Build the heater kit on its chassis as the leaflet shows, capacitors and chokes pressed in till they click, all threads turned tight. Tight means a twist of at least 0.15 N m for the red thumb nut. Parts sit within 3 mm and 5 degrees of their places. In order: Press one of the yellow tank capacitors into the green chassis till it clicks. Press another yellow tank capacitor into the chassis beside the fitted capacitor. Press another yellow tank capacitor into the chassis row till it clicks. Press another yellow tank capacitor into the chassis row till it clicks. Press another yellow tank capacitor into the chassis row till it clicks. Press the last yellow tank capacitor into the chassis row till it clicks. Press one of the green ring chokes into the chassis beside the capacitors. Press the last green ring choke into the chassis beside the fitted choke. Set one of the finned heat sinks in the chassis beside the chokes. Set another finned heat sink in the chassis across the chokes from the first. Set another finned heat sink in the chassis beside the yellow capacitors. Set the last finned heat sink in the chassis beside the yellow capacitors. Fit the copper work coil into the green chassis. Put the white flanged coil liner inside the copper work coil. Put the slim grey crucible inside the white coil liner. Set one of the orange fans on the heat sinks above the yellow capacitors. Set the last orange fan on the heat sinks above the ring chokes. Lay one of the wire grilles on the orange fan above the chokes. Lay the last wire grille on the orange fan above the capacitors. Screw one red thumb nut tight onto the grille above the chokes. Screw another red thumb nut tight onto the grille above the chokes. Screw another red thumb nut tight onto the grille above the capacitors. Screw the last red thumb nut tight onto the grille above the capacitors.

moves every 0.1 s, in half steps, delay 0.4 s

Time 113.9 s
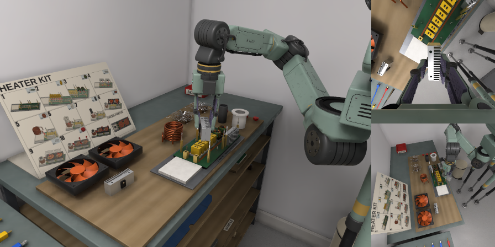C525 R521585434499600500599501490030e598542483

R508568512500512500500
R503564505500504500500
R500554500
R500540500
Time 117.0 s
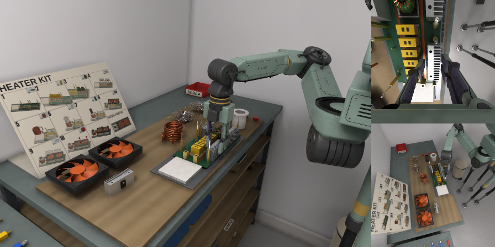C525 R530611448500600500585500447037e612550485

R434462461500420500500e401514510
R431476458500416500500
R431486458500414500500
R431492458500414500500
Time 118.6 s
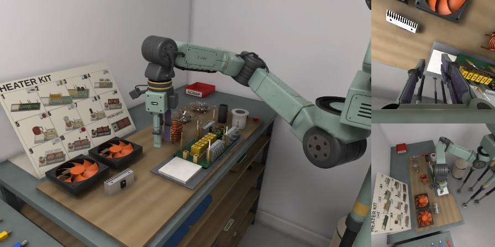C525 R483596419501600500510500600037e549558473

R441532466499426503500
R450534471499440503500
R466532481501458502500
R481526489501476502500
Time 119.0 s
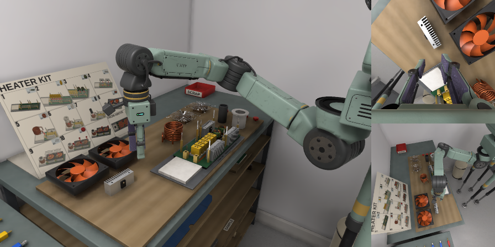C525 R469601411501600500451500587037e537560463

R493516495
R497506499498498501500
R500500500
R501498502500500500500
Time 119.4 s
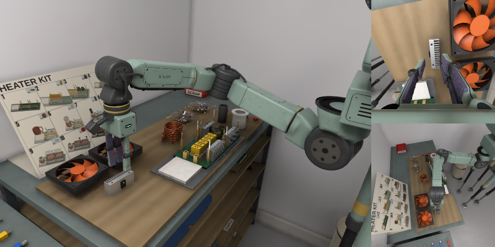C525 R460607405500600501422500562037e531564458

R500500500500500500505
R501510502
R501520502
R499530503
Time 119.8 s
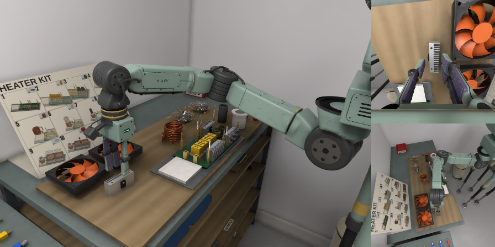C525 R460609405500600500420500561037e531565458

R498534501
R500532500
R500524500
R500512500
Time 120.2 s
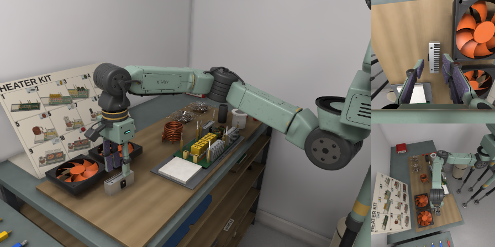C525 R460611405500600500420500560042e531566459

hold
hold
R500500500500500500478
hold
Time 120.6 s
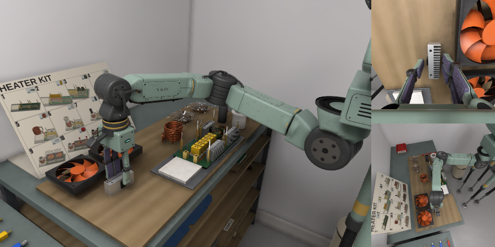C525 R460617405500600500420500561042e531569460

hold
hold
hold
hold
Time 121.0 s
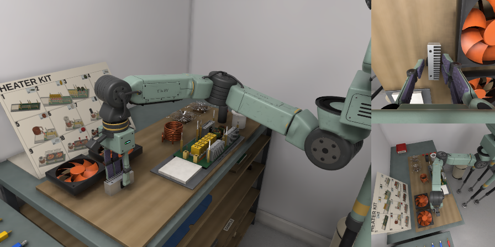C525 R460617405500600500420500561035e531569460

hold
hold
hold
hold
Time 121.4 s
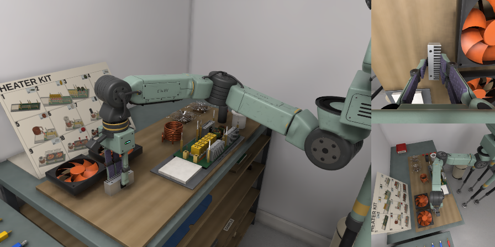C525 R460617405500600500420500560030e531569460

R501482502
R505462506
R525438528500498500500
R548426553500496500500
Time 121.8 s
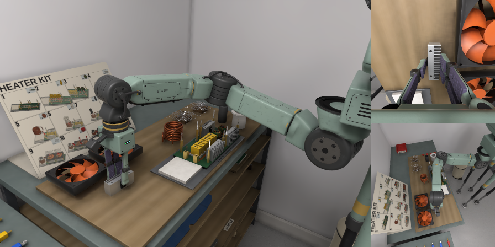C525 R460617405500600500420500561030e531569460

R568426576500496500500e576450557
R580436588500496500500e592448562
R586446596
R591452601499496498500
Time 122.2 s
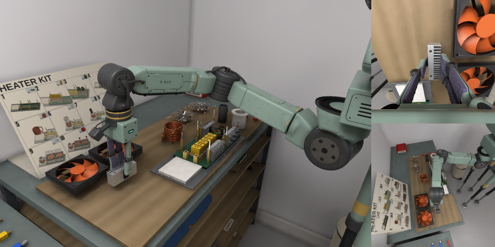C525 R464607411500600500420500559030e536563464

R592460602499496498500
R592464604501496497500
R593472606501496497500e623478539
R592480604501494497500e624482531
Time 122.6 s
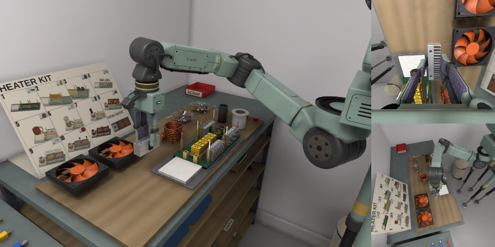C525 R481595429499600500418499557030e556556477

R581494590e605500525
R567510574499496498500e583518520
R540534545e558510510
R519550522e539500503
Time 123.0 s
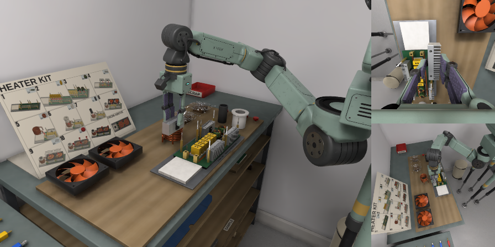C525 R500589450499600500416499555030e580553485

R504560505e520504504
R501564502
R500556500
R500544500
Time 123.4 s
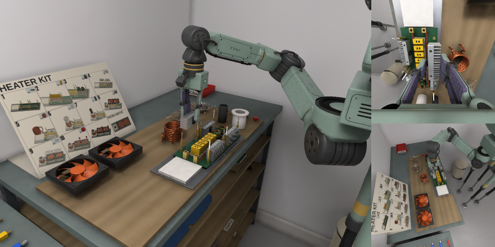C525 R509595461500600499415500553030e593555488

R500522500
hold
hold
hold
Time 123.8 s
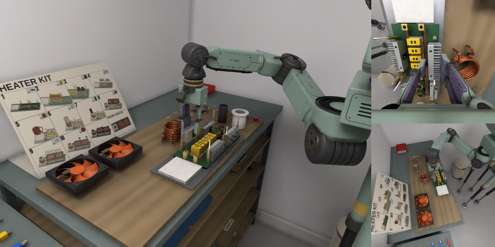C525 R509606461500600500415500553030e594559490

R500506500
R500514500
R500518500
R500518500
R501518497
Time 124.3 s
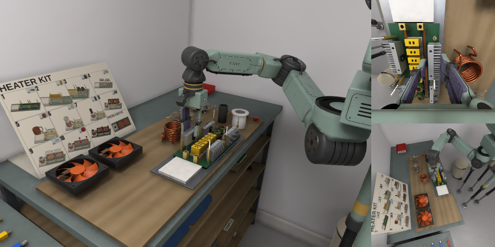C525 R509608461500600500415500553030e594560490

R501516497
R500510500
hold
hold
